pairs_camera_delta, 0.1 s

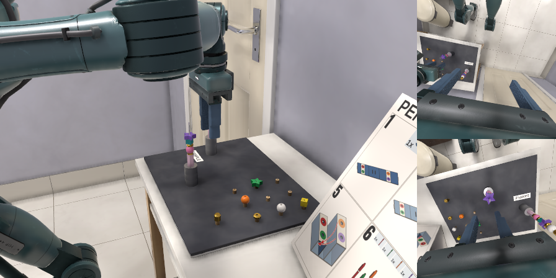R 3 -22 765, 2 91 42, -36 -39 85, 37. L -167 -308 844, 3 90 43, -32 -40 86, 110. Base. Camera 1210, -3 -90 -43

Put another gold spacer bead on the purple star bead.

R: position x=+26 y=+33 z=-28 rotation rx=+0.0 ry=+0.1 rz=-0.1 | L: position x=+0 y=+0 z=-1 | base forward=+0 left=+0 turn_left=+0.0
